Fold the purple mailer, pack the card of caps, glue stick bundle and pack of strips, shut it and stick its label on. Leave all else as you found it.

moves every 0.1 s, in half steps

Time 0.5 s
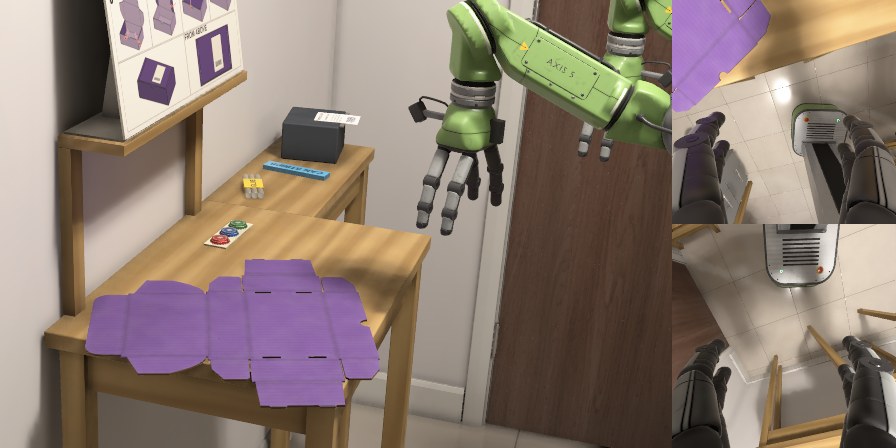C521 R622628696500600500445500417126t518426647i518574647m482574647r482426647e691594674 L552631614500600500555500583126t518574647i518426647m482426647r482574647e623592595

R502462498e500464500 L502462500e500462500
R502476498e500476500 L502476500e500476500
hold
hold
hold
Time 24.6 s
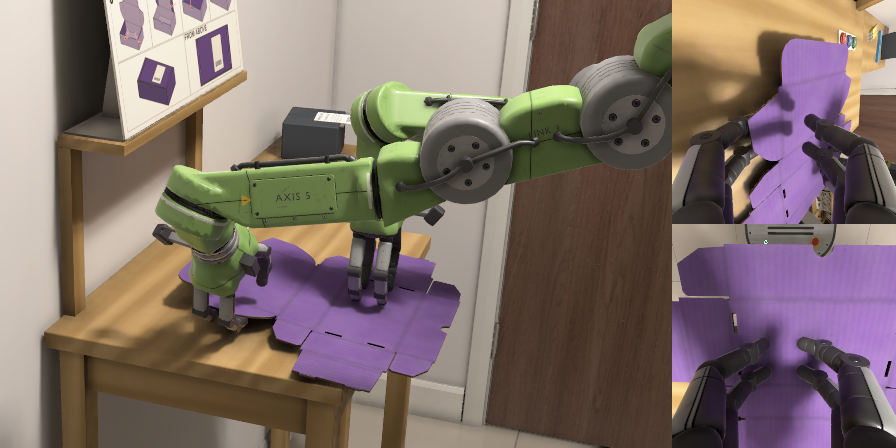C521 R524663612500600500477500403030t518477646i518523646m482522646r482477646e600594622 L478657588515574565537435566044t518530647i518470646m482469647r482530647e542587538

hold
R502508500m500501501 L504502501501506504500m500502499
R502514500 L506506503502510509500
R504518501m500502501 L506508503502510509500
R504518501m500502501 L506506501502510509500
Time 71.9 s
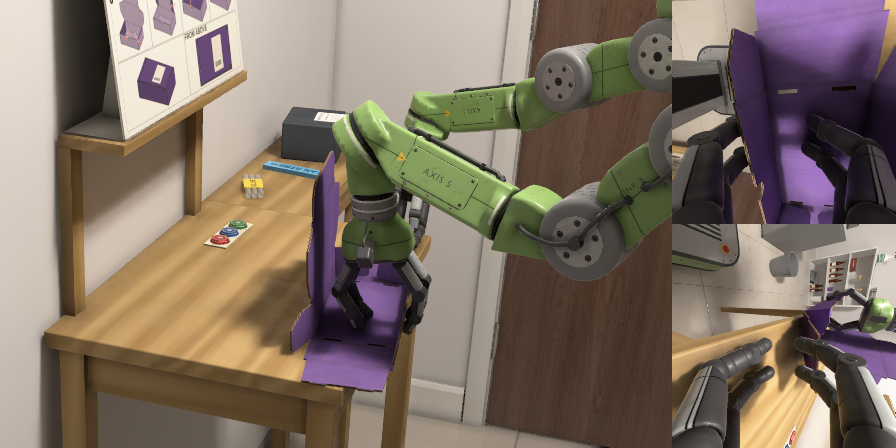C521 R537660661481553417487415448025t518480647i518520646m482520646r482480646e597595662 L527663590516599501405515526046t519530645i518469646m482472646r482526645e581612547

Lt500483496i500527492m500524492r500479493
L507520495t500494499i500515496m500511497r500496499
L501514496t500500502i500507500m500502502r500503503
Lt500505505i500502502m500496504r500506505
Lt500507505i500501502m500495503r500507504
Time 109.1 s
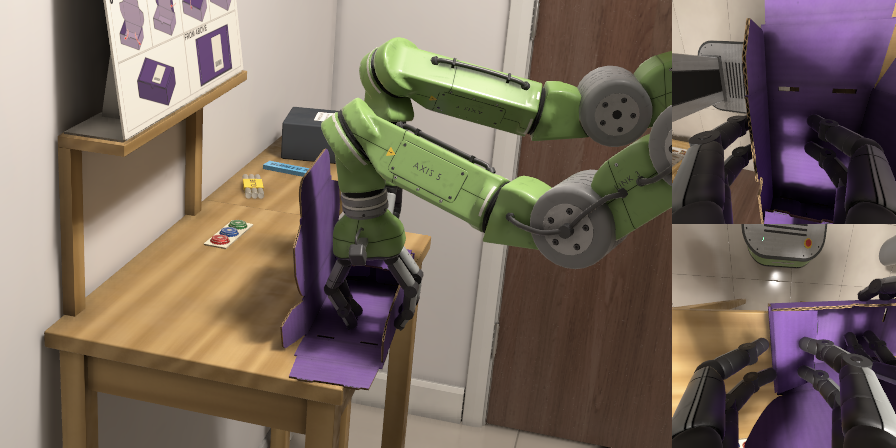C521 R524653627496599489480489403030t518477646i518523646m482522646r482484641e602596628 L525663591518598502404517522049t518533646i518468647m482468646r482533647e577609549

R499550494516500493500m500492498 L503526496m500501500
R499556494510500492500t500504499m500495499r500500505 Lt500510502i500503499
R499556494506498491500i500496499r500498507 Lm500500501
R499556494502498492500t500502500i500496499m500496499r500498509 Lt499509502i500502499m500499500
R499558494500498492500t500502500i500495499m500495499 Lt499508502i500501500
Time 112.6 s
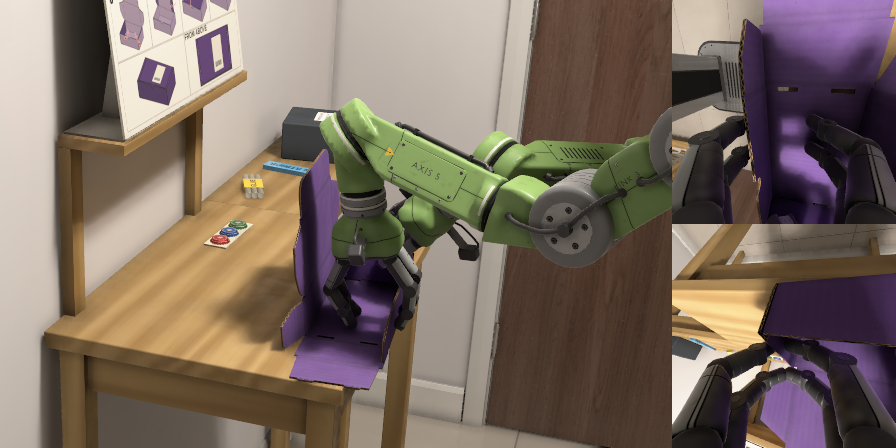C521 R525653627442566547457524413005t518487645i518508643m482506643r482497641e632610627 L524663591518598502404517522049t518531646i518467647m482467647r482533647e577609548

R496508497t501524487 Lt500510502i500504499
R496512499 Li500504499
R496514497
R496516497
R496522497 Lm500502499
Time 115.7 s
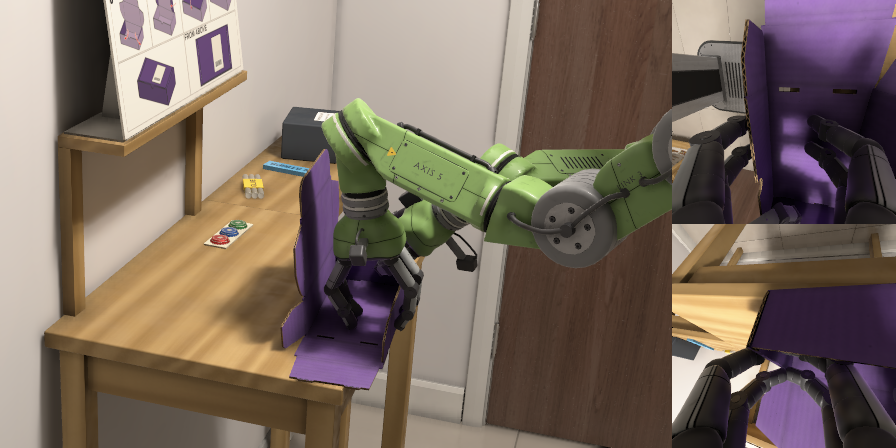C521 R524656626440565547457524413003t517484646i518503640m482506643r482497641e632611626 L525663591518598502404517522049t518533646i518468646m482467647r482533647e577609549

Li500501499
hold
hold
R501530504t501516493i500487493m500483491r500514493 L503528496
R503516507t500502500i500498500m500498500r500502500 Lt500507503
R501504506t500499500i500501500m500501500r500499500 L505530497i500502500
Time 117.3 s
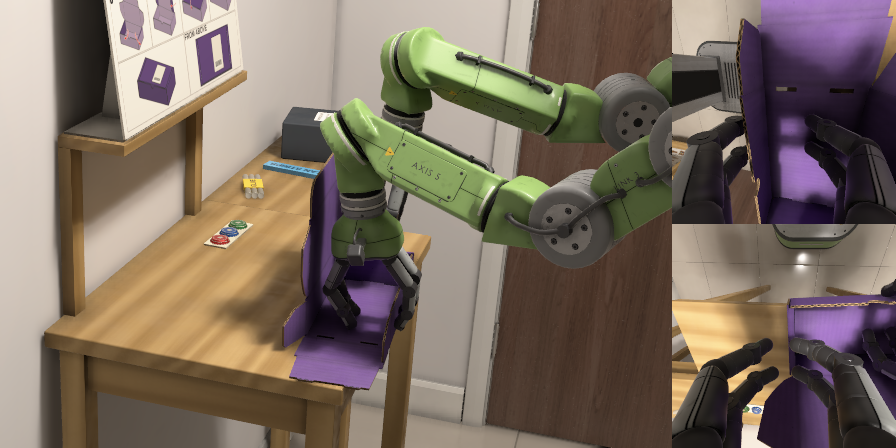C521 R526645631491599506478503402019t518481646i518515645m482517646r482485645e607597626 L524663591517598502404516522049t518530646i518466647m482466647r482533647e577609549

R502494553445496491500t500505500m500496500
R502498562445496499500t500505500i500495500m500494500r500504500
R499500567446498508500t500505500i500495500m500494500r500505500 Lt500513503i500507499m500504500
R489502567447500512500t500505500i500495500m500495500r500505500
R469500563450500515500t500505500i500495500m500494500r500505500 Li500507499
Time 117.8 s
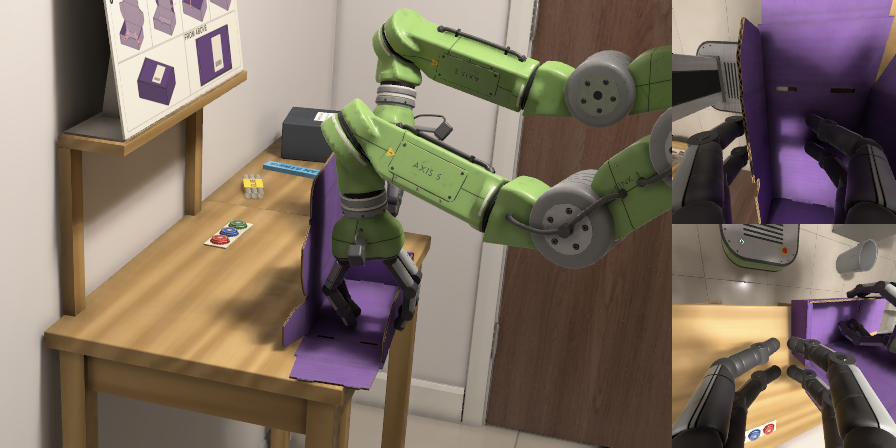C521 R526644646491589456482455412006t518489646i518511647m482510647r482489647e600593641 L524663591517599502404516522049t519531645i518466647m482467647r482533647e577609548

R439498551458498518500t500505500i500495500m500494500r500505500 Lt500513503i500507499m500504499
R411498538468498520500t500505500i500495500r500505500
R395498514480500519500t500503499i500495498m500495498r500505498
R396496488489502516500t500511494i500482491m500482490r500518491 Lt499514504
R427498445496502509500t500515492i500478488m500478487r500522488 L507530493i500508499
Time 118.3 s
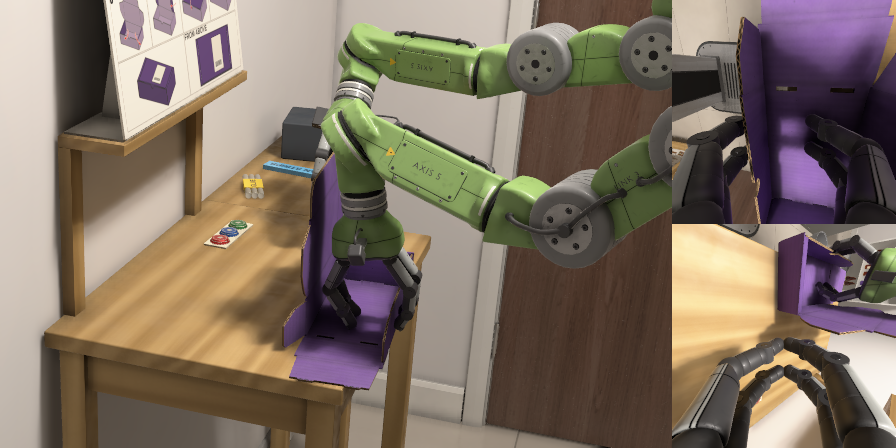C521 R504642653479571432493430429000t518494646i518506646m482505647r482493647e582586656 L524663591517599502404516522048t519530645i518466647m482466646r482533646e577609548

R465500416500502502500t500507497i500489495m500488495r500512495 Lm500505500
R509502431499502496500t500502499i500495498m500495498r500505498
R539498465500500492500i500496498
R554500486498500491500m500495497 Lt499515503i500509499
R555502490498500491500r500505497
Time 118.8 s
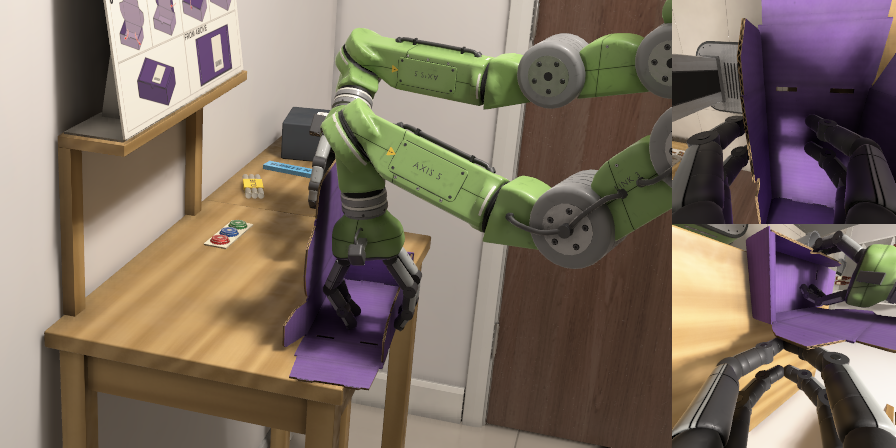C521 R508641640481571432490429430000t518494646i518506646m482505647r482493647e587590648 L524663591517599502404516522048t518531646i518466647m482467647r482533647e577609549

R556502486498500489500e542514484 Lm500505499
R557502479498498489500t500512494i500483491m500482491r500517491e541514479 Lt500515503
R553502470t500521488i500471482m500470481r500530482e543514478 Le499508496
R541502465499498496500t500527483i500464474m500463473r500537474 Li500509498m500506499
R520502461503498496500
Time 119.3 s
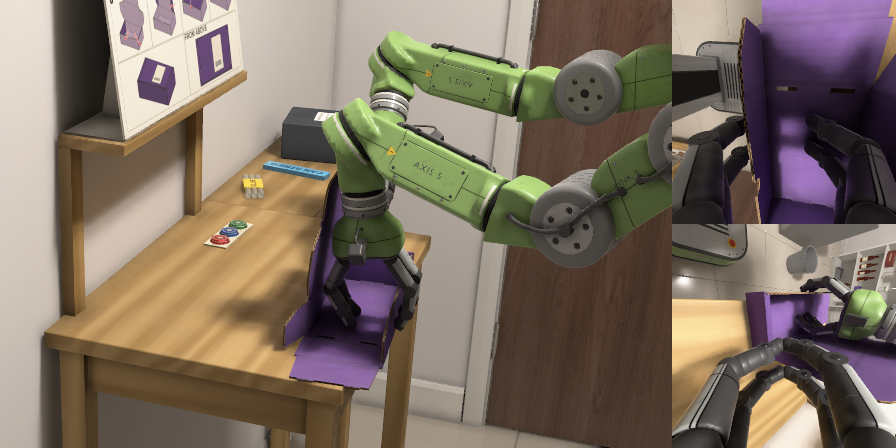C521 R522641634485571431485430430000t518495646i518504645m482504646r482494646e599594642 L524663591517599502404516522048t519531646i518467647m482467647r482533647e577609548

R500502459507498497500 Lt499515503
R483500460509498498500m500464474r500537474
R471500460511500496500t500522486i500468478m500468477r500533478 Lm500505499
R462500466513500496500t500516490i500476485m500476484r500525485
R458500477511500498500t500509495i500486493m500485492r500515492
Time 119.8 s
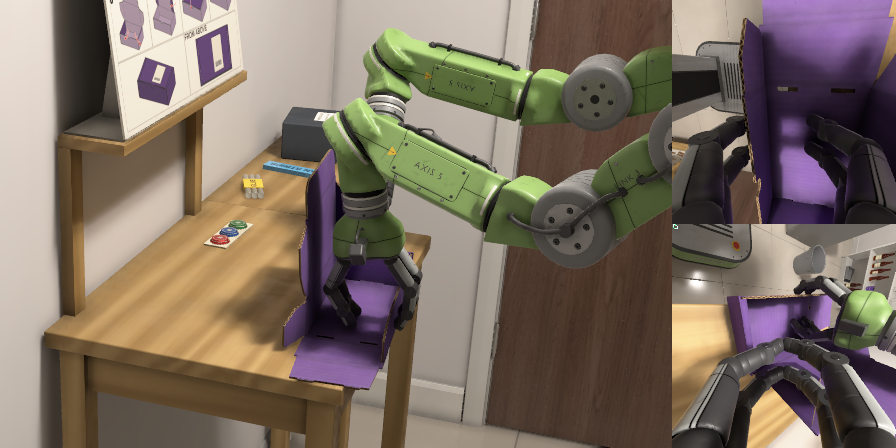C521 R519641625487577438484437424000t518495645i518505645m482504646r482494646e599594638 L524663591516599502404516522048t518532646i518467646m482468646r482533647e578609548

R463502491t500501498i500496498m500496497r500505497
R467502500t500500499i500499499m500499498r500502498
R471502503t500500499i500499499 Lm500504500
R478500506i500499499m500498499r500502499
R516502523491500502500 Lt499514503
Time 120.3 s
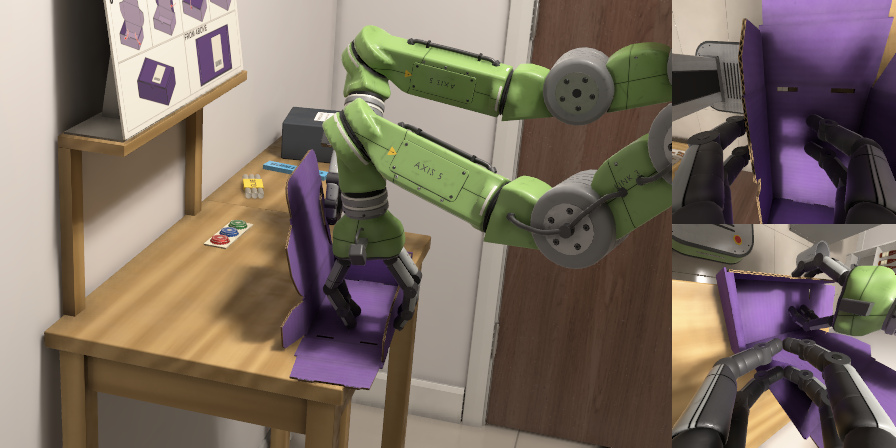C521 R512641624488578439484438423000t518492645i518506645m482506645r482493645e592592638 L524663591516599502404516522048t518531646i518467646m482468647r482533647e578609548

R553504543483500505500t500496501i500504502m500505502r500495502 Li500508499
R562506559483500503500t500498501i500502502m500502501r500498501 Lm500504499
R551504565487500502500
R528504544i500499500m500499500r500501500 Lm500503499
Rt500502500i500498500r500502500
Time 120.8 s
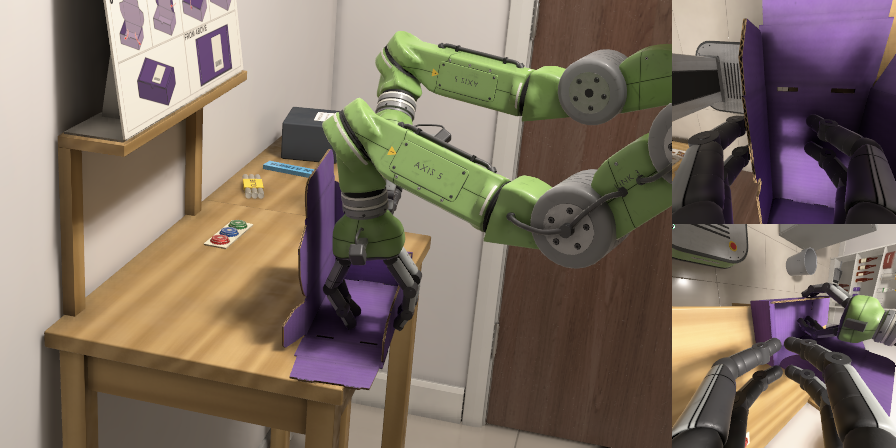C521 R525641638485571431486429431002t518490646i518508647m482508646r482490646e600593643 L524663591516599502404516522048t518532646i518467647m482468647r482533647e577609548

R498504500m500498500r500502500
Rt500503500i500498500m500502500r500503500 Li500507499
Rt500503500m500502500r500503500 Lt499513503
Rt500500499i500497498m500498499r500501499 Lt499514503m500502500
R503500494507500497500t500511494i500481490m500481491r500516491 L507504493502500488500t499517502i500503499m500499500r500504500
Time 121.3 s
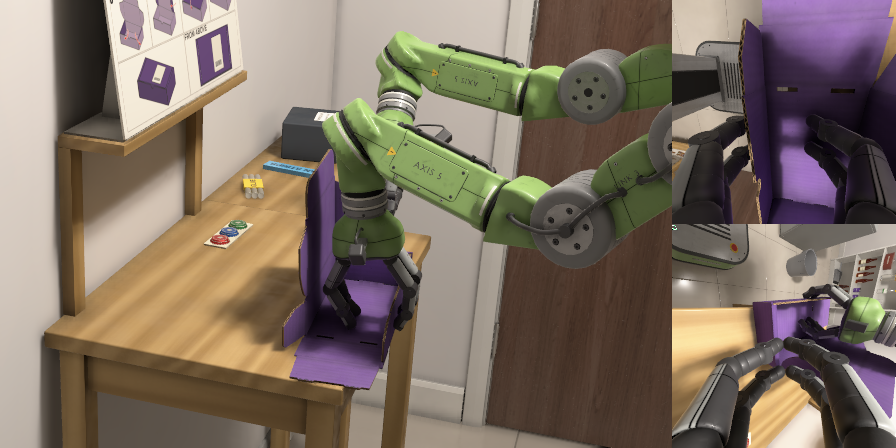C521 R525641638486571431486429431000t518493646i518507647m482509646r482493646e600593643 L524663591516599502404516522048t518531646i518467647m482467647r482533647e577609548

R514496489517500495500t501520488i500468479m500468481r500529481 L510460490504498489500t500518502m500498500
R522492482525498495500t500521488i500468479m500469480r500530481 L504434480506484489500t500515501i500500499m500496500r500503500
R525488476527498495500t500514493i500478487m500479488r500520489 L503430464510466490500t501497499i500495500
R524490472527498495500t500507497i500488494m500489495r500510495 L506452450511454488500t500490499i500494501
R516494469525500495500t500499499i500498499m500499499r500500499 L506474448511450486500t500489499
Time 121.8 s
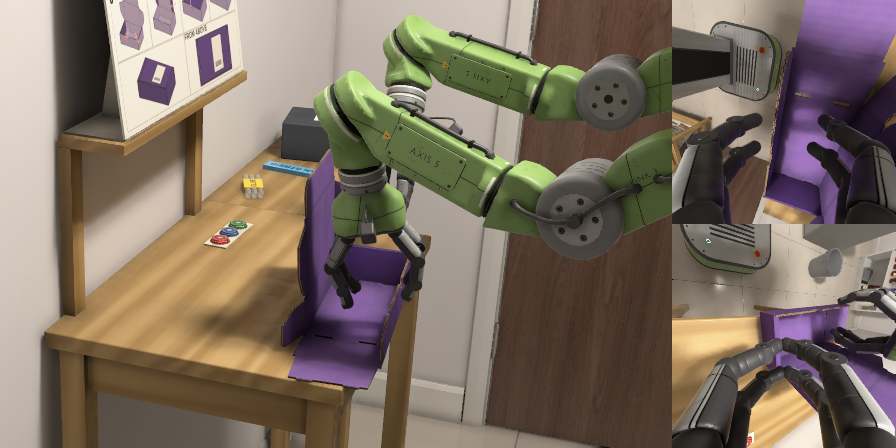C521 R529640634489584447484446417000t518493645i518504646m482505645r482494645e607593636 L525650585523597512403523502060t518543647i518467646m482464646r482536647e579604543

R507498465525500495500i500499499m500500499r500500499 L505490452509448485500i500497501m500499500
R497500461526500493500 L504498456509448483500t500499499i500501500m500501500r500499500
R492502456528500493500 L508502459508450479500t500495500i500505500m500505500r500495500
R489504451527498495500m500498499 L512506462509452477500t500495500
R487508451525498495500 L517508463509454477500i500505500m500505500r500495500
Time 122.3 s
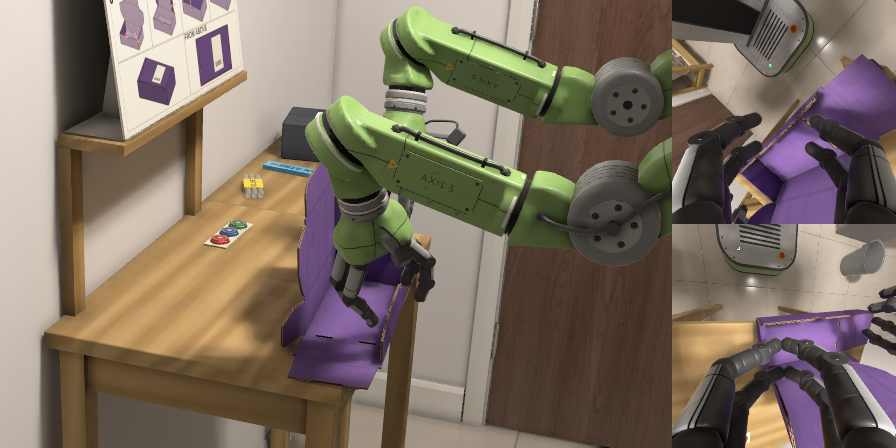C521 R529641623494595470482469407000t518491645i518505646m482506645r482493645e608593630 L527649574528590532417540461050t518534647i518468647m482467647r482533647e584602536

R485512452525500495500 L521510463507454475500t500495500i500505500m500505500r500495500
R484522458525500495500i500497499 L521512467507454473500t500495500i500505500m500505500r500495500
R478530465521500496500t500502500r500502500 L520514469507456473500t500494500i500505500m500505500r500495500
R479540473517500497500 L522516472508456471500t500494500i500505500m500505500r500495500
R481544482513500498500m500497500r500503500 L521518474508456471500t500494500i500505500m500505500r500495500
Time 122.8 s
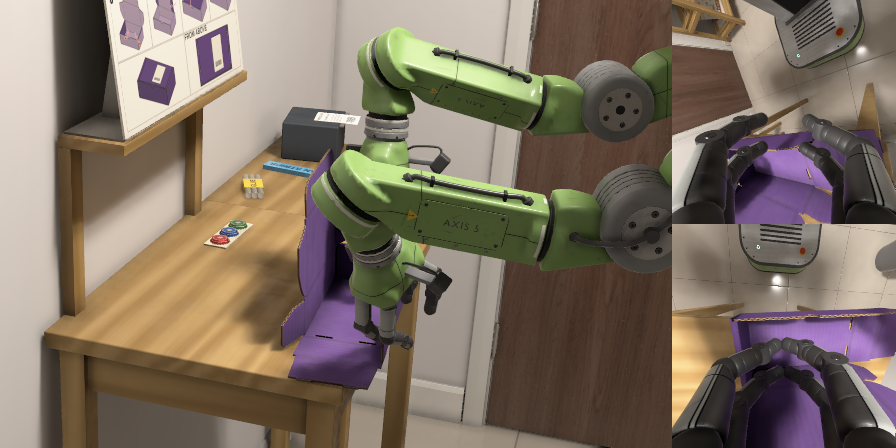C521 R524648614499600491481491402000t518491645i518504646m482506645r482493645e601594624 L532652565531580552453560436036t518526647i518475647m482474647r482526647e590601531

R488548489508500500500m500497499r500503499 L525522478506458469500t500494500i500505500m500505500r500495500
R495552495 L523526484505460466500t500494500i500505500m500505500r500495500e509488494
R500554500e500526500 L522536494505462464500t500494500i500505500m500505500r500495500e501490494
R502554502m500497499e502520500 L521546506503464462500t500494500i500505500m500505500r500495500e494506497
R502546502e502522500 L514538511502474470500t500494500i500505500m500505500r500495500e496510499
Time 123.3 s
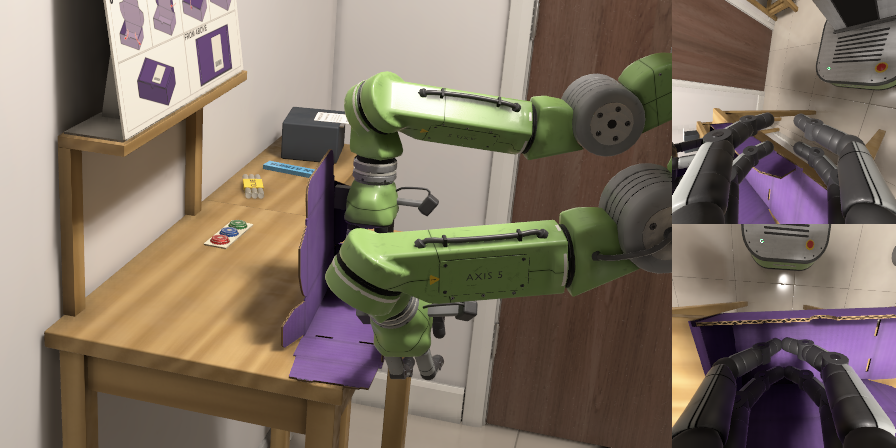C521 R521662612500600495481495402000t518491646i518505646m482506645r482493646e598598623 L538660563533566568501572430019t518517647i518482647m482481647r482519647e592601529

R502530500e502510500 L505516507t500494500i500505500m500505500r500495500e496504499
R502524500r500503499 Lt500494500i500505500m500505500r500495500
R506530501t500507498i500489495m500489495r500510496 Lt500494500i500505500m500505500r500495500
R506534501t500517491i500475485m500475485r500524486 Lt500494500i500505500m500505500r500495500
Rt500525485i500464474m500464474r500535475 Lt500494500i500505500m500505500r500495500
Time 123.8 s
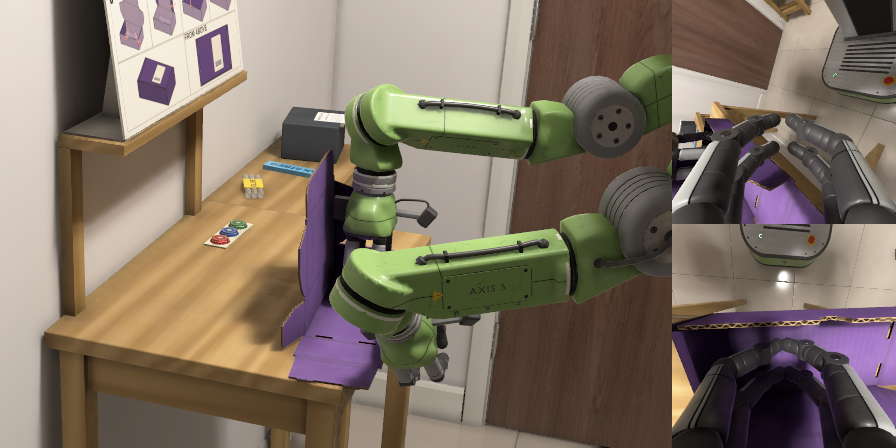C521 R521665612498600495481495402000t518493644i518504645m482505645r482494645e598599623 L539662564533564570508572431003t518508647i518489647m482488647r482512647e591601529

Rm500465475r500534476 Li500506500m500505500r500495500
Rt500524487i500465476m500466476 Li500506500m500505500r500495500
Rm500466477r500533478 Li500503499
Rm500465477r500534478 L482500500501500504500t500495498i500507497m500505498r500495498
L455498501503500515500t500496498i500506497m500504498
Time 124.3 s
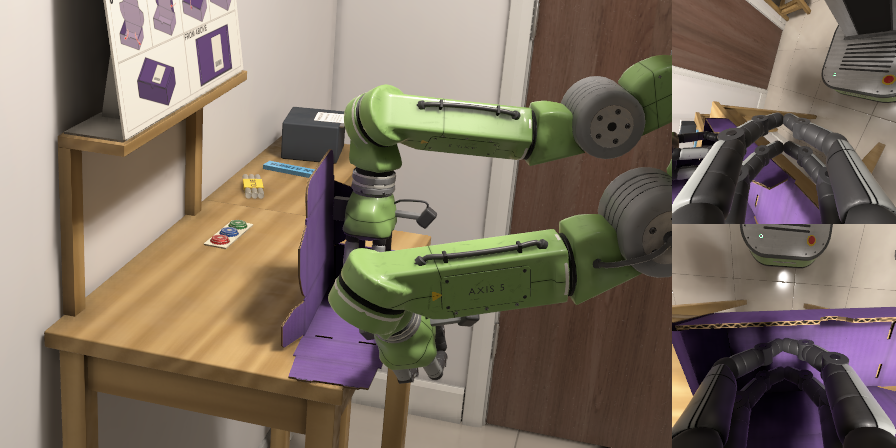C521 R521665612499600495481494402000t518494644i518503644m482505644r482495644e598599623 L538662564532564570507572431000t518505647i518492647m482493647r482507647e591602529

Rt500524487r500534477 L436498506504498523500m500504498
Rm500465476 L429498511504498529500t500496498i500506497m500504498r500496498
R506532499500502498500 L427496518505500527500i500507497
L424496526506500524500
L431498531503498515500m500504498r500495498
